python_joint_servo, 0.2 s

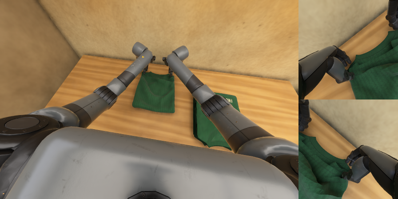R joints 47 12 -38 60 24 -72 38, 681 -71 49, -25 0 -97, 97 1 -25, 30, tips 17 23 123, 26 70 125, 6 70 124, -15 70 121. L joints 41 12 -25 62 18 -75 29, 678 133 45, -27 0 -96, -96 -1 27, 31, tips 17 -23 123, 26 -70 124, 6 -70 125, -15 -70 121. Torso joints 706. Base. Head 9 62. Camera 114 10 641, 46 7 -88, 16 -99 0
right.servo_j([0.814, 0.209, -0.658, 1.041, 0.421, -1.264, 0.667])
right.gripper.move(0.030)
right.move_thumb(0.017, 0.023, 0.123)
right.move_index(0.026, 0.070, 0.125)
right.move_middle(0.006, 0.070, 0.124)
right.move_ring(-0.015, 0.070, 0.121)
left.servo_j([0.717, 0.202, -0.442, 1.084, 0.307, -1.311, 0.510])
left.gripper.move(0.031)
left.move_thumb(0.017, -0.023, 0.123)
left.move_index(0.026, -0.070, 0.124)
left.move_middle(0.006, -0.070, 0.125)
left.move_ring(-0.015, -0.070, 0.121)
torso.move(0.706)
base.move(0.000, 0.000, 0.000)
head.move(0.156, 1.083)

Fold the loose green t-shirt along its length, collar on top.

right.servo_j([0.814, 0.210, -0.661, 1.040, 0.406, -1.241, 0.673])
right.move_middle(0.006, 0.070, 0.125)
left.servo_j([0.706, 0.205, -0.443, 1.100, 0.293, -1.285, 0.517])
left.gripper.move(0.030)
left.move_index(0.026, -0.071, 0.124)
